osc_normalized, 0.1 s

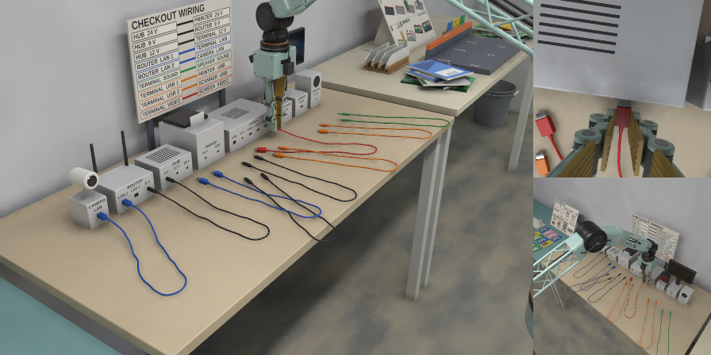R 1015 -202 851, 0 0 -100, 2 -100 0, 19. Base. Camera -15 1186 1567, 54 -70 -47, -80 -61 -1

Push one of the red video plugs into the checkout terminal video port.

[0.014, -0.002, 0.001, 0.000, 0.000, 0.000, 0.99, 0.000, 0.000, 0.000]
